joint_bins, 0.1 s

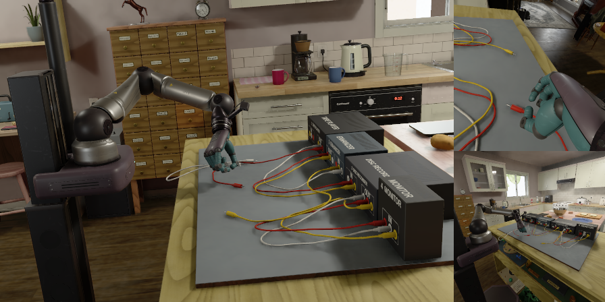R joints -67 76 -82 108 36 61 113, 467 -53 57, 33 -26 -91, -62 -79 0, 3, tips 18 34 104, 18 60 105, 6 44 73, -10 40 65, -21 39 59. Torso joints 707. Base. Camera 419 -1499 547, 3 96 -28, 100 -5 -8

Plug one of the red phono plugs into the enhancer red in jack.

128 128 128 128 128 128 128 2 127 122 131 128 132 130 128 128 130 128 128 130 128 128 130 128 128 128 128
